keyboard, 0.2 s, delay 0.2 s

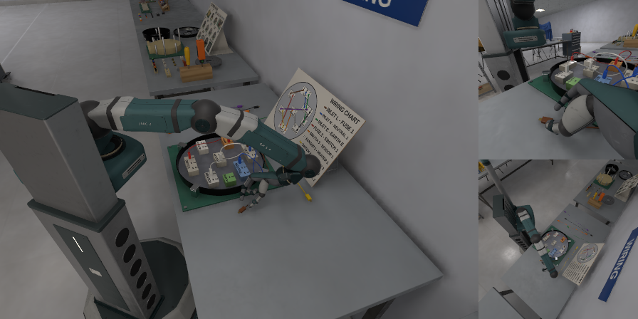R 26 732 652, -52 71 -48, -67 0 74, 13, tips 15 27 125, 15 67 126, 6 43 74. Base. Camera 766, 0 65 76, 100 0 0

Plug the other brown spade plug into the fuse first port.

> a5 f10 s6 e1 x9 thumb 0 1 0 index 0 -1 0
